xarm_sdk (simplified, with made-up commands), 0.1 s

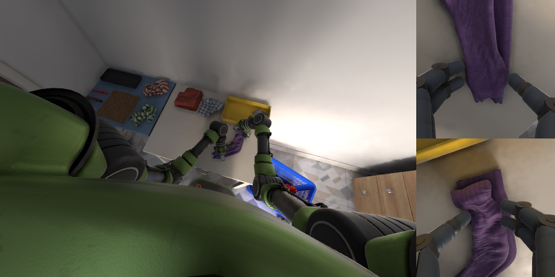R 544 -70 801, 0 0 -100, -18 -98 0, 37, tips 0 -28 146, 12 26 147, -12 26 147. L 373 24 802, 7 -5 -100, -88 -46 -4, 55, tips 0 37 145, 12 -35 147, -12 -35 147. Base. Camera 89 18 1670, 37 12 -92, 31 -95 0
right.set_servo_cartesian([543.6, -70.1, 800.7, -180.0, -0.2, -10.2])
right.set_gripper_position(250)
right.move_thumb(0.0, -27.9, 145.7)
right.move_index(11.5, 26.2, 147.0)
right.move_middle(-11.5, 26.4, 146.7)
left.set_servo_cartesian([372.7, 23.6, 801.8, -177.8, -4.7, -62.5])
left.set_gripper_position(369)
left.move_thumb(0.0, 36.8, 145.4)
left.move_index(11.5, -35.0, 146.9)
left.move_middle(-11.5, -35.0, 147.0)
base.move(0.0, 0.0, 0.0)

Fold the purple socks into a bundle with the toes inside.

right.set_servo_cartesian([544.8, -71.7, 817.1, -180.0, -0.2, -8.2])
right.set_gripper_position(438)
right.move_thumb(0.0, -41.3, 145.3)
right.move_index(11.5, 39.8, 146.6)
right.move_middle(-11.5, 40.0, 146.3)
left.set_servo_cartesian([369.9, 26.5, 818.4, -177.5, -8.5, -61.6])
left.set_gripper_position(436)
left.move_thumb(0.0, 41.6, 145.3)
left.move_index(11.5, -40.3, 146.7)
left.move_middle(-11.5, -40.3, 146.9)
base.move(0.0, 0.1, 0.0)
